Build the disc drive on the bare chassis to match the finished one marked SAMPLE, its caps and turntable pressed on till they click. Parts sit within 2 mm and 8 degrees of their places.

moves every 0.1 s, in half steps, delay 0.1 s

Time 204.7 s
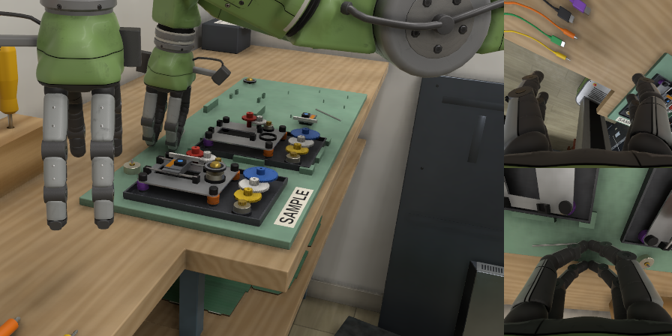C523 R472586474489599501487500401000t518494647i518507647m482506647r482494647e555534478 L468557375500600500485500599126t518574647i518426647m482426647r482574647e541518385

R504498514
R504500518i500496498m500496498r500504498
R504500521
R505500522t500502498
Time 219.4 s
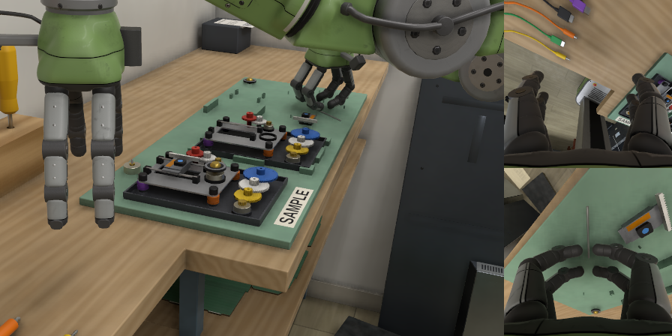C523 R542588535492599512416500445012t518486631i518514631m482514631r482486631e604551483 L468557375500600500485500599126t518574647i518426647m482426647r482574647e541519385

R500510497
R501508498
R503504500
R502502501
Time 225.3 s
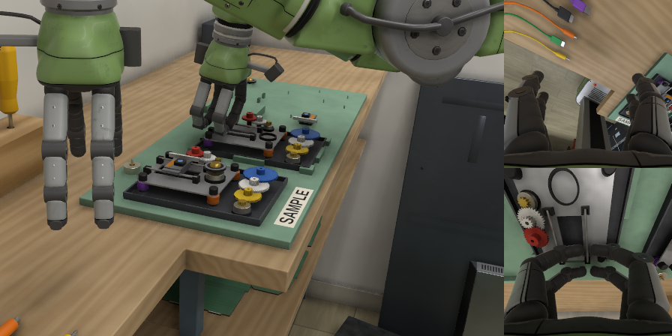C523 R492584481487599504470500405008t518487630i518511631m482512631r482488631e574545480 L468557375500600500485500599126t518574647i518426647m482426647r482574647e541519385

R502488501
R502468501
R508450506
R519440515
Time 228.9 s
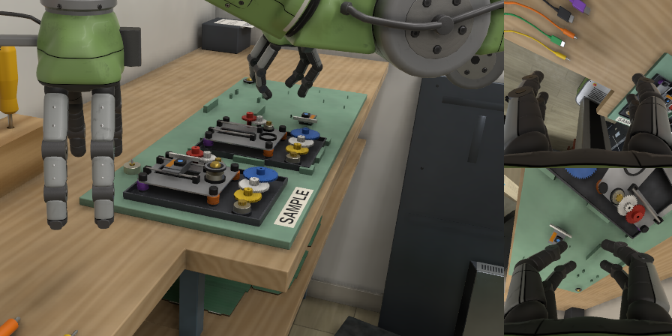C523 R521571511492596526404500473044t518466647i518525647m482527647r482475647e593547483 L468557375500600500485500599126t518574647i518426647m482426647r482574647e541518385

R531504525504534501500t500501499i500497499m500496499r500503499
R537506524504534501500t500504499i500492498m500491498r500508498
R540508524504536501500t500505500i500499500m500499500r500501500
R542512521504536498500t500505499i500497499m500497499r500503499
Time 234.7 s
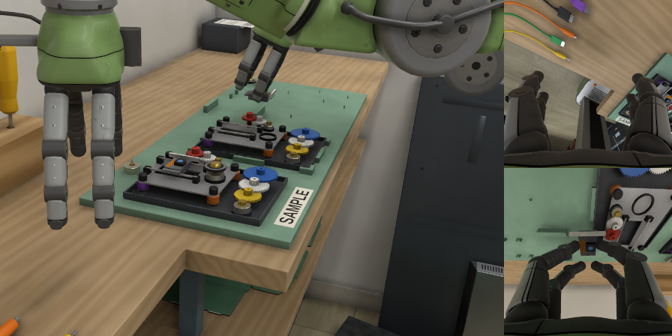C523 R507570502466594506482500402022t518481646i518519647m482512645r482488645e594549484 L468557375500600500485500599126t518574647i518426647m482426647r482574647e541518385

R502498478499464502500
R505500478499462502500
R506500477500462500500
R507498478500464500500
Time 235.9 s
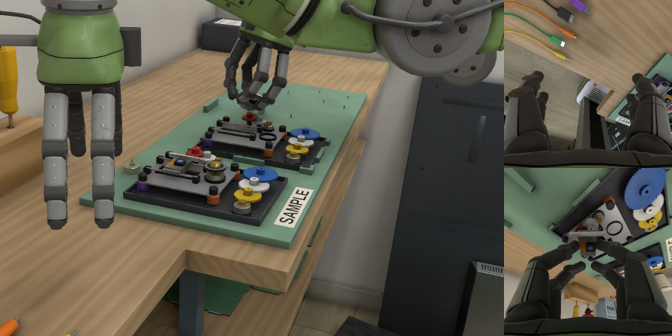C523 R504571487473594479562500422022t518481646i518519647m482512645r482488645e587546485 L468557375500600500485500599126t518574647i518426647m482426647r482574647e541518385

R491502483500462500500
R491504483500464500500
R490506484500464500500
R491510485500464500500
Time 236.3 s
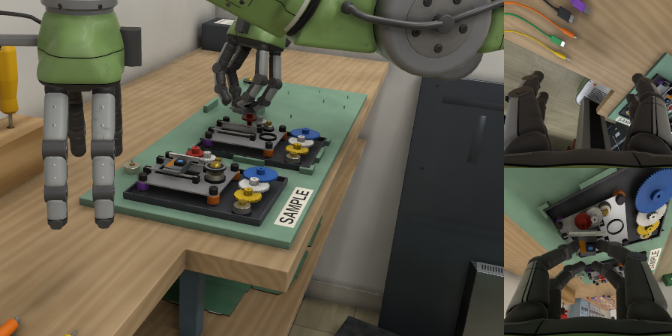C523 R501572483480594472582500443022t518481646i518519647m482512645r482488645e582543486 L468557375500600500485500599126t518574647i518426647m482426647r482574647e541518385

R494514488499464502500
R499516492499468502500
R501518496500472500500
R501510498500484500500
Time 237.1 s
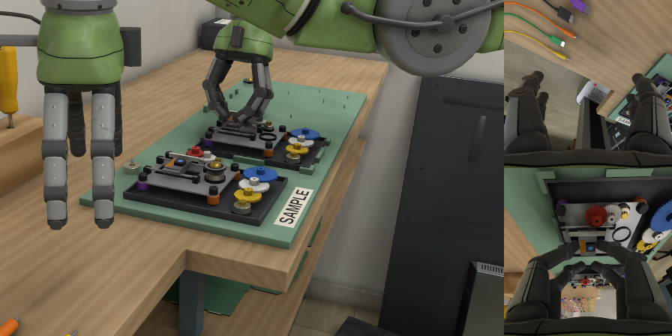C523 R500576480490594467595500470022t518481646i518519647m482512645r482488645e578542486 L468557375500600500485500599126t518574647i518426647m482426647r482574647e541518385

hold
R502500501
R502502501
R502504501
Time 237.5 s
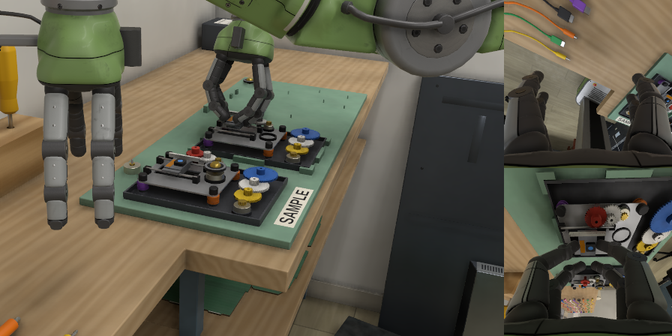C523 R500577480490594467595500470022t518481646i518519647m482512645r482488645e578542486 L468557375500600500485500599126t518574647i518426647m482426647r482574647e541518385

R503504500
R503504500502500501500
R502506501
R502506501
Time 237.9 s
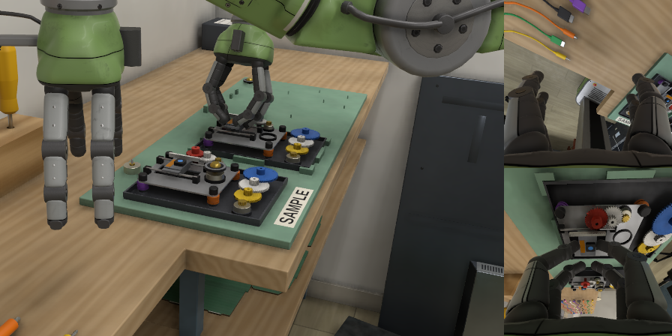C523 R500578480489594468595501470022t518481646i518519647m482512645r482488645e579543486 L468557375500600500485500599126t518574647i518426647m482426647r482574647e541518385

R503506500
hold
hold
R502500501
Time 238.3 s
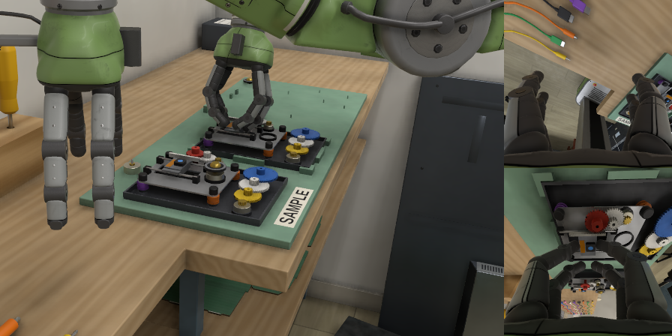C523 R500579480489594468595501470022t518481646i518519647m482512645r482488645e579543486 L468557375500600500485500599126t518574647i518426647m482426647r482574647e541518385

hold
Rt500502499i500496499
Rt500501500i500499500
Rt500499500i500501500m500501500r500499500
Rt500499500m500502500r500498500
Rt500498500i500502500m500503500r500497500
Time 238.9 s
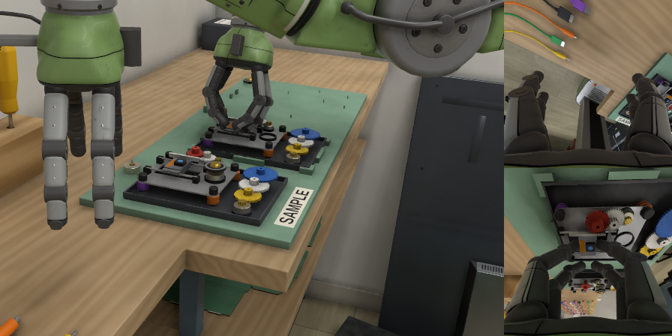C523 R500579480489594468595501470024t518480647i518520647m482512645r482488645e579543486 L468557375500600500485500599126t518574647i518426647m482426647r482574647e541518385

Rt500497500i500503500m500503500r500497500
Ri500503500m500503500r500497500
Rt500499500i500502500m500506501r500494501
R503496500t500499500m500507501r500492501
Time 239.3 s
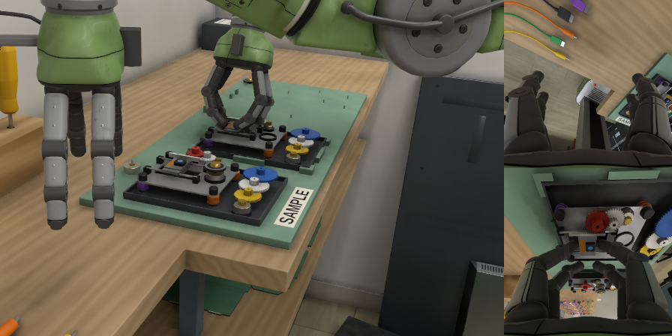C523 R500579480489594468595501470029t518477647i518523647m482516645r482485645e579543486 L468557375500600500485500599126t518574647i518426647m482426647r482574647e541518385

R501478498500506500500t500499500i500501500m500507501
R494460495500512500500m500505501r500495501
R481460482500522500500t500499500
R468474472500532500500
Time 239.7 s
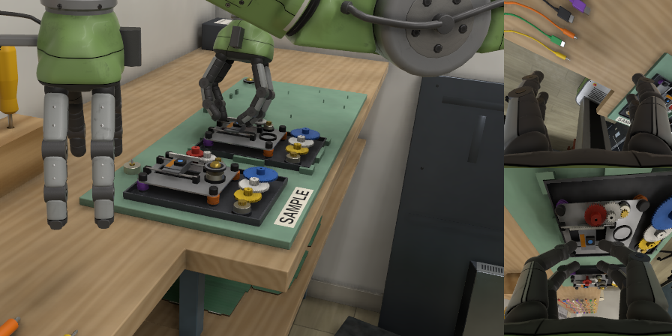C523 R498574479487594469593501464031t518477647i518524647m482523646r482477646e577542486 L468557375500600500485500599126t518574647i518426647m482426647r482574647e541518385

R462486465498536499500
R457492464499538502500
R457496464499538502500
R460498463499536502500
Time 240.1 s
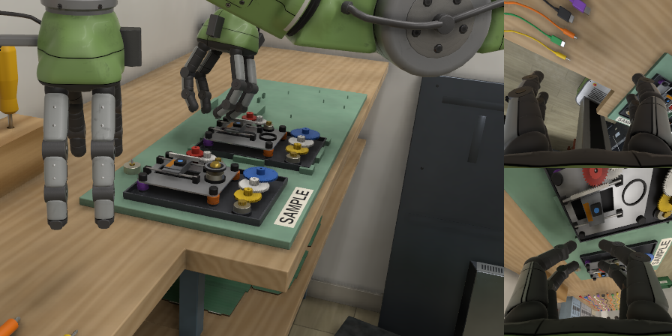C523 R489571472480594473580500440032t518476647i518524647m482523646r482477646e572541483 L468557375500600500485500599126t518574647i518426647m482426647r482574647e541518385

R462498465499536502500
R462498465499536502500
R462498465499536502500
R460498466500536503500
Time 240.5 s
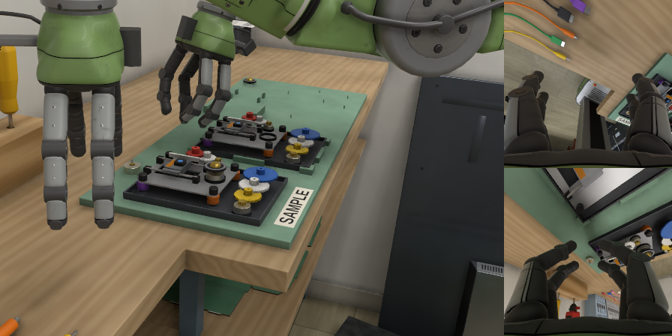C523 R479571464473594479560500420032t518476647i518524647m482523646r482477646e567540479 L468557375500600500485500599126t518574647i518426647m482426647r482574647e541518385

R460498466500538503500
R462498465499538502500
R463500466500536500500
R462502467500536500500
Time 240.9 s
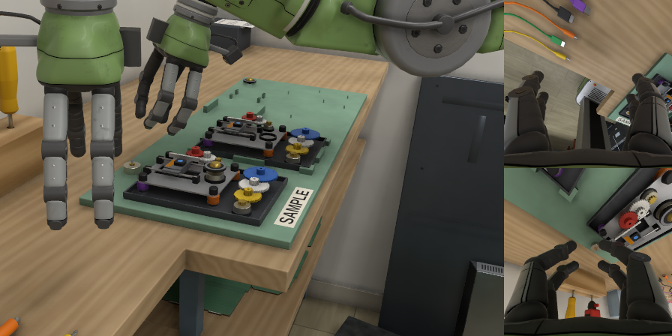C523 R470572457468594488535500407032t518476647i518524647m482523646r482477646e561537474 L468557375500600500485500599126t518574647i518426647m482426647r482574647e541518385

R464508469499536502500
R468518470500536503500
R478528480500532503500
R490530490499524502500
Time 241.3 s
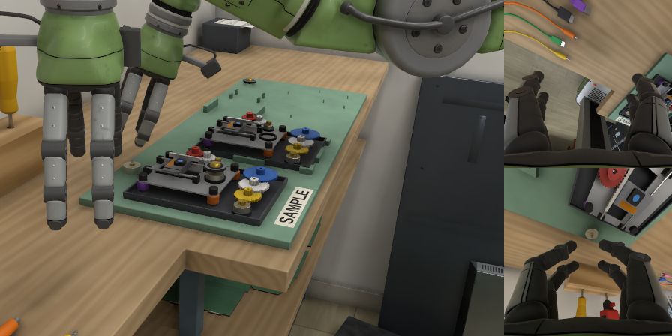C523 R461575450466594497509500400032t518476647i518524647m482523646r482477646e556533468 L468557375500600500485500599126t518574647i518426647m482426647r482574647e541518385

R500520497499512502500
hold
R503500502
hold
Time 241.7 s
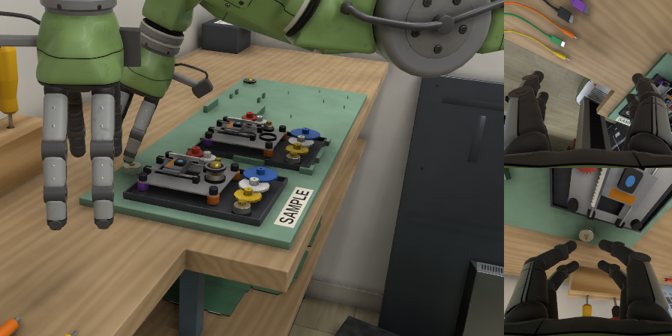C523 R460579449466594500501500400032t518476647i518524647m482523646r482477646e556534468 L468557375500600500485500599126t518574647i518426647m482426647r482574647e541518385

R502500501e496512499
R503510502
R502520504
R502520504
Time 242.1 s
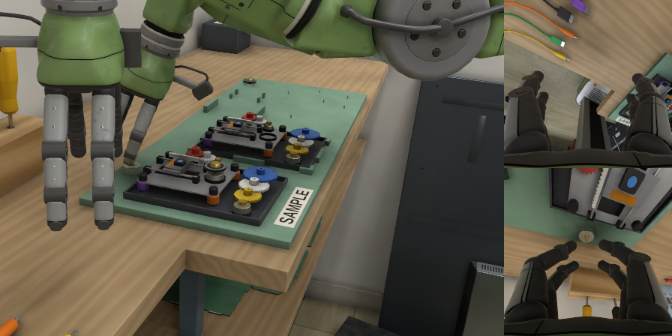C523 R460580449466594500501500400032t518476647i518524647m482523646r482477646e556536468 L468557375500600500485500599126t518574647i518426647m482426647r482574647e541519385

R504520501
R504514501
R503508500
hold
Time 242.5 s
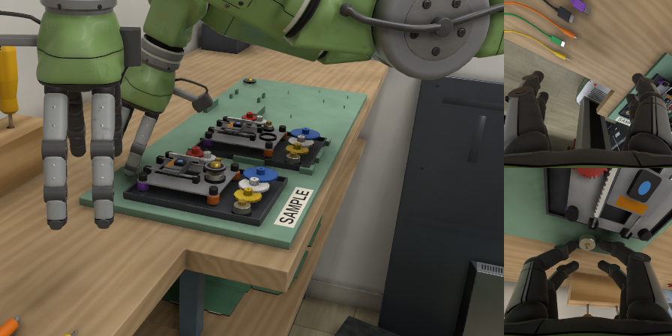C523 R460585450466594500501500400032t518476647i518524647m482523646r482477646e556536468 L468557375500600500485500599126t518574647i518426647m482426647r482574647e541519385

hold
Rt500503500i500497500m500498500r500502500
Rt500505500i500495500m500496500r500505500
Rm500496500
Rt500505500i500495500m500496500r500505500
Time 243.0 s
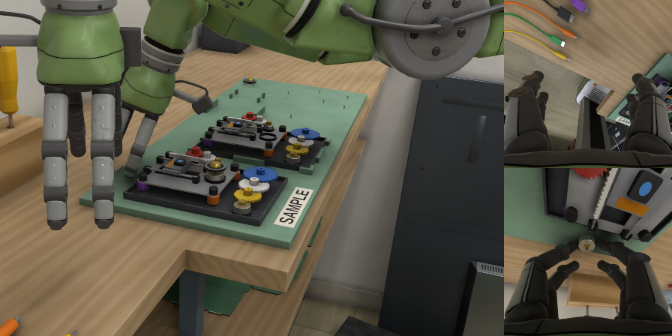C523 R460585449466594499501500400027t518479647i518522647m482521646r482479646e556536468 L468557375500600500485500599126t518574647i518426647m482426647r482574647e541519385

Rt500502499i500496499m500497499r500503499
Rt500504499i500493498m500495499r500505499
R502498504m500495499
R503482502500496500500
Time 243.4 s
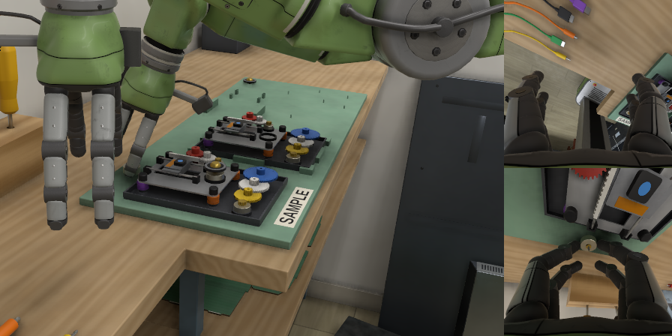C523 R460585449466594499501500400022t518482646i518520647m482517646r482484646e556536468 L468557375500600500485500599126t518574647i518426647m482426647r482574647e541519385

R508464503500490500500
R523450510500480500500t500504499
R538448520500470500500
R553458529500466500500
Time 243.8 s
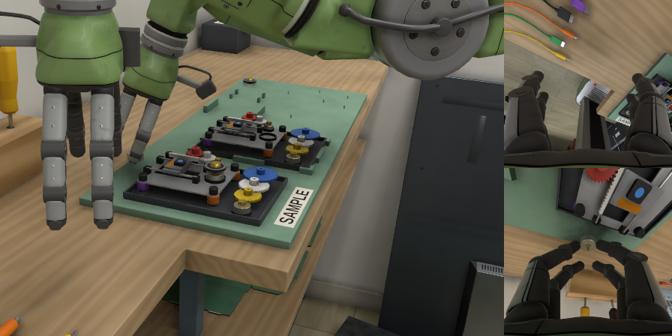C523 R463577451466594496512500401021t518482647i518519646m482514645r482486645e559538470 L468557375500600500485500599126t518574647i518426647m482426647r482574647e541519385

R565472537500464500500
R570484540500462500500
R572492541501462498500
R572498541501462498500
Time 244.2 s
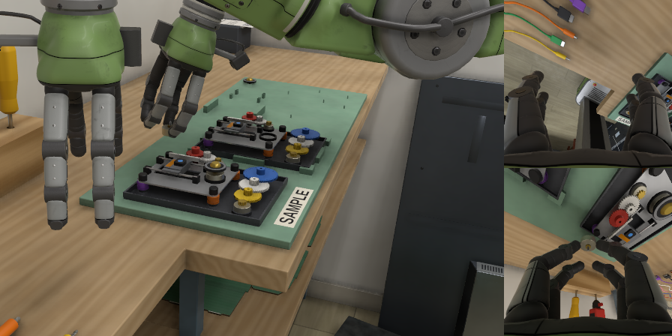C523 R477571458467594486539500408021t518482647i518519646m482514645r482486645e570543476 L468557375500600500485500599126t518574647i518426647m482426647r482574647e541519385

R572500541501462498500
R573500540500464497500
R573500540500464497500
R573502543500462500500
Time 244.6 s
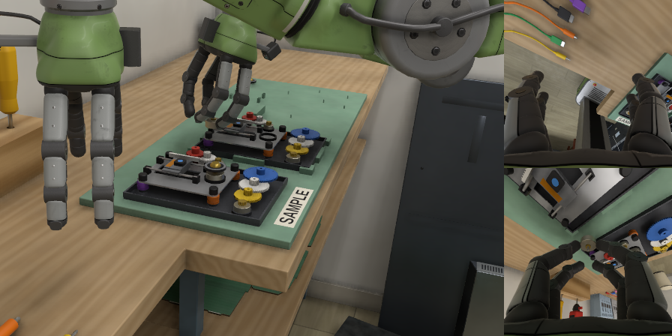C523 R493571467473594478563500422021t518482647i518519646m482514645r482486645e581546481 L468557375500600500485500599126t518574647i518426647m482426647r482574647e541519385

R573504543500462500500
R567510538500466497500
R558518533500468497500
R539526521501474498500
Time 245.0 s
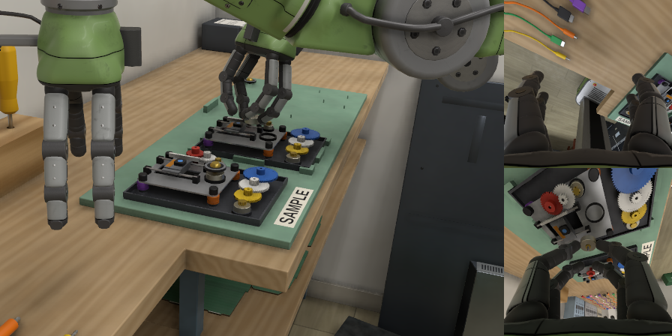C523 R508573475479594472581500442021t518482647i518519646m482514645r482486645e591547483 L468557375500600500485500599126t518574647i518426647m482426647r482574647e541519385

R523530510501484498500
R509520505501492498500
hold
hold
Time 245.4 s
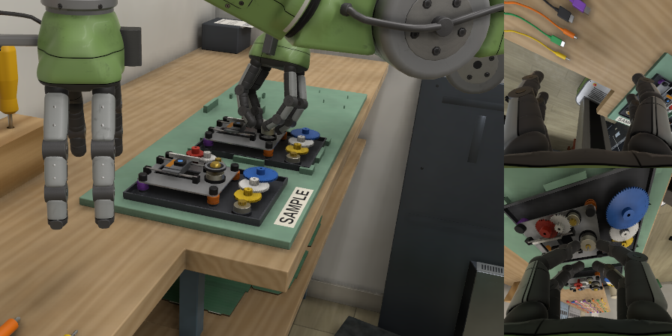C523 R512578477483594470587500451021t518482647i518519646m482514645r482486645e593548483 L468557375500600500485500599126t518574647i518426647m482426647r482574647e541519385

hold
R504500501500500503500
R504502501
R503502500
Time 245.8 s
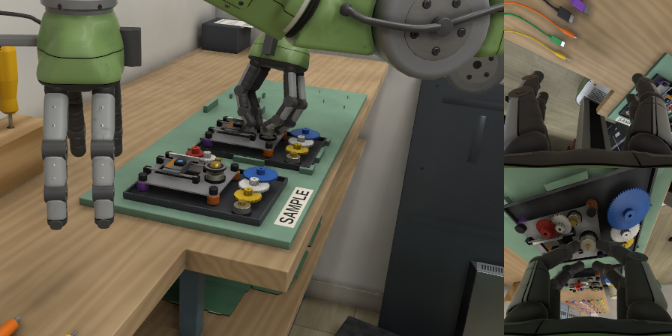C523 R512578477482594471587501451021t518482647i518519646m482514645r482486645e594548483 L468557375500600500485500599126t518574647i518426647m482426647r482574647e541519385

R503504500499500502500
R502506501
R502506501
R502504501
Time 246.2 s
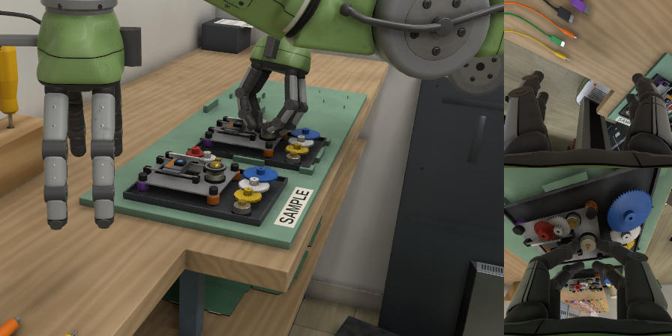C523 R512579477482594470587501451021t518482647i518519646m482514645r482486645e595549483 L468557375500600500485500599126t518574647i518426647m482426647r482574647e541519385

hold
R503500500
hold
hold
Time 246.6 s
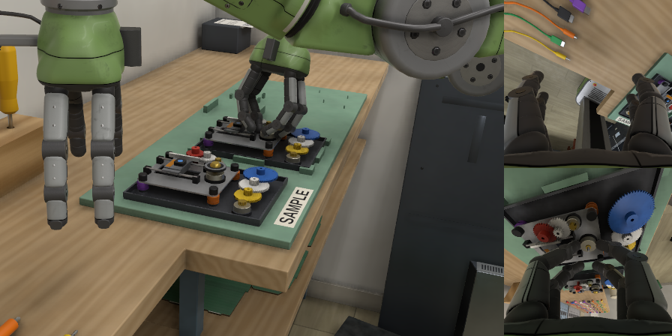C523 R512580477482594470587501451021t518482647i518519646m482514645r482486645e595549483 L468557375500600500485500599126t518574647i518426647m482426647r482574647e541519385

hold
Rt500503499i500497500
Rt500501500i500499500
Rt500499500i500501500m500501500r500499500
Rt500498500i500501500m500502500r500498500
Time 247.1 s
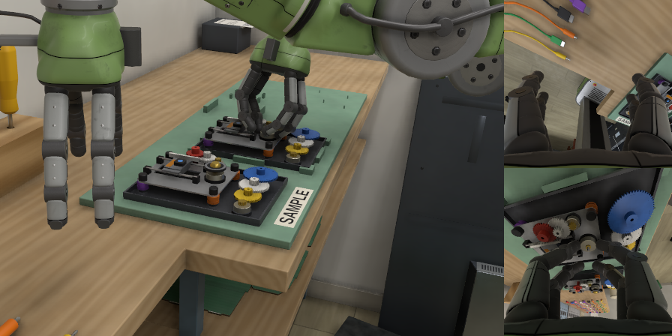C523 R512580477482594470587501451022t518482647i518520647m482514645r482486645e595549483 L468557375500600500485500599126t518574647i518426647m482426647r482574647e541519385

Rt500498500i500502500m500503500r500497500
Rt500498500i500503500m500503500r500497500
Rt500497500i500504500m500503500r500497500
Ri500505500
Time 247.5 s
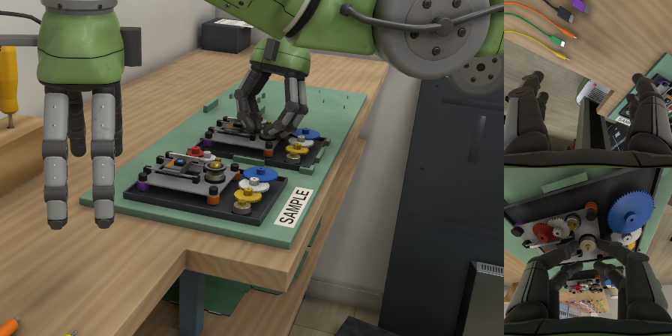C523 R512580477482594470587501451027t518479647i518522646m482517645r482483645e595549483 L468557375500600500485500599126t518574647i518426647m482426647r482574647e541519385

Ri500503500m500503501r500497501
Ri500499500m500504501r500496501
R502496501
R502482501m500503501
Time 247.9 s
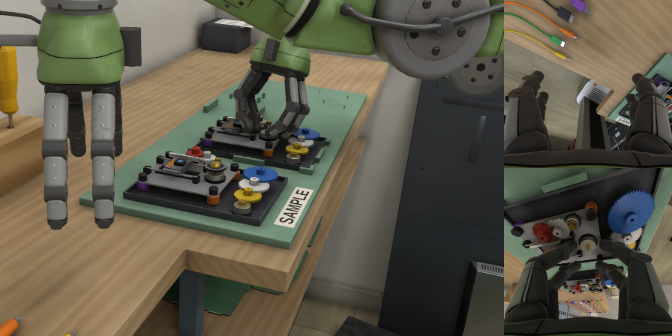C523 R512580477482594470587501451030t518477647i518524647m482521646r482479646e595549483 L468557375500600500485500599126t518574647i518426647m482426647r482574647e541519385

R502468504r500498500
R501460518
R500460536
R500476546
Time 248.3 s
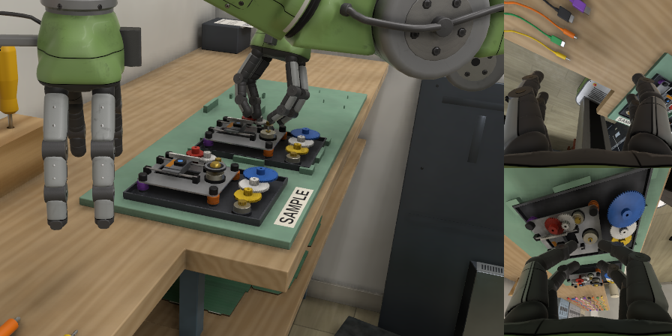C523 R512572481481594470587502451029t518477647i518523646m482522647r482478646e592546484 L468557375500600500485500599126t518574647i518426647m482426647r482574647e541519385

R498492544
R499498527
hold
R503500502
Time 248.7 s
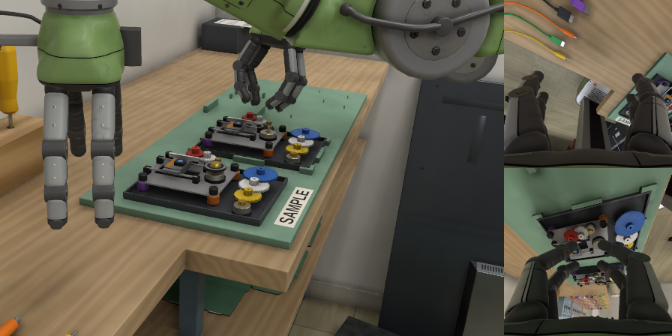C523 R512571487482594470587501451029t518477647i518523646m482522647r482477646e590545486 L468557375500600500485500599126t518574647i518426647m482426647r482574647e541519385

R503500500
hold
hold
Rt500497501i500503501m500503501r500497501
Rt500485504i500515504m500515504r500485504
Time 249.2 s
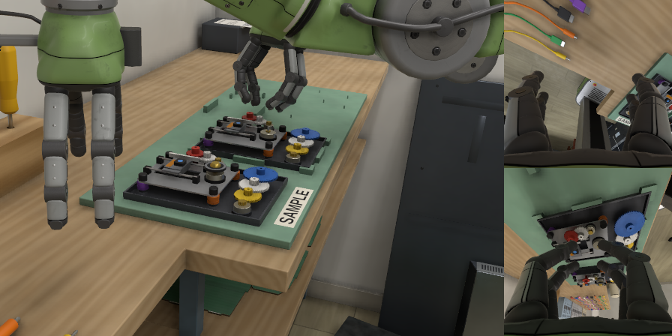C523 R512571487482594470587501451030t518477647i518523647m482523647r482477646e590545486 L468557375500600500485500599126t518574647i518426647m482426647r482574647e541519385

Rt500468504i500533504m500533504r500467504
Rt500460500i500544500m500544500r500456500
Rt500465496i500538496m500538496r500462496
Rt500478496
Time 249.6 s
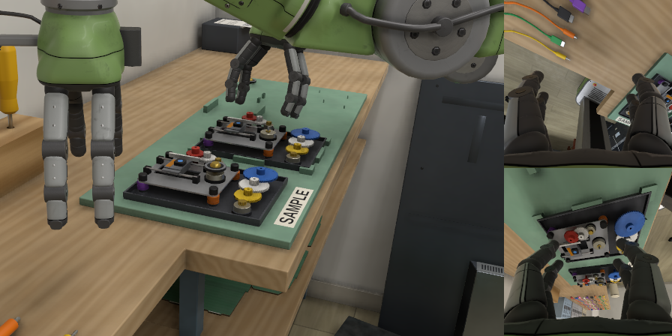C523 R512571487482594470587501451112t518436649i518565650m482564650r482436649e590545486 L468557375500600500485500599126t518574647i518426647m482426647r482574647e541519385

Rt500488497
Ri500503499r500497499
hold
Rt500501500
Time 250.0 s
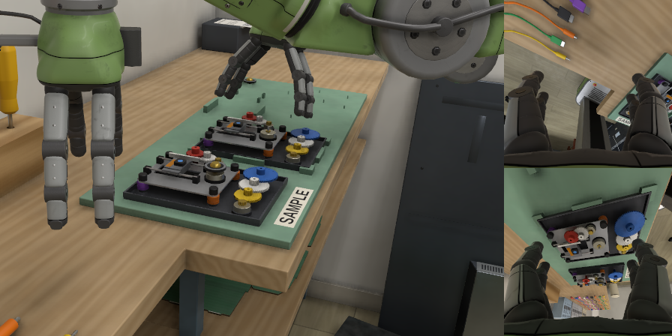C523 R512571487482594470587501451126t518425646i518574647m482573647r482426646e590545486 L468557375500600500485500599126t518574647i518426647m482426647r482574647e541519385

R501498511503500500500t500510500i500494500m500495500r500506500
R500498533504500498500t500513500i500489500m500489500r500512500
R497500556504500498500t500512500i500489500m500489500r500512500
R493502576507500495500t500509500i500489500m500490500r500511500
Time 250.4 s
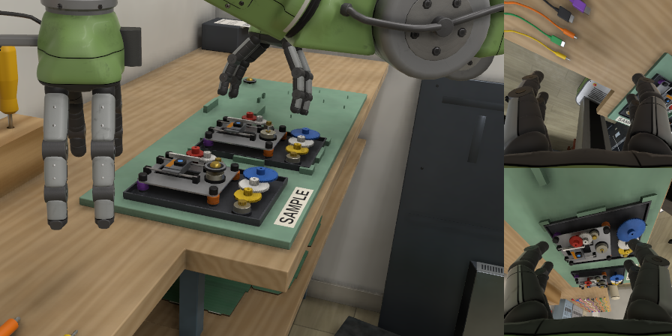C523 R511571494483594472587502451111t518437647i518564647m482564647r482437647e588543487 L468557375500600500485500599126t518574647i518426647m482426647r482574647e541519385

R492506591509500495500t500506500i500489500m500490500r500511500
R490506597511500496500t500505500i500489500m500490500r500511500
R491504598511502496500t500505500i500489500m500490500r500511500
R491504598509502495500t500506500i500489499m500490499r500511498
